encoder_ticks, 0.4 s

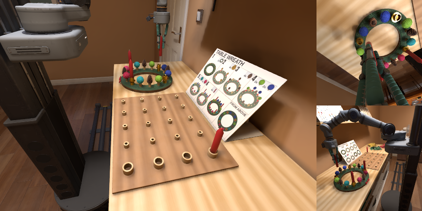R joints -59 31 59 58 -22 75 -1, 572 360 221, 0 -1 -100, 14 -99 1, 21. Torso joints 891. Base. Camera 309 -669 457, 20 80 -56, 97 -23 3
1382,2395,2714,2705,1800,2907,2037,21,891,0,0,2048

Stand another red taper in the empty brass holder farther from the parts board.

1420,2304,2827,2582,1802,2913,2085,18,892,0,0,2048
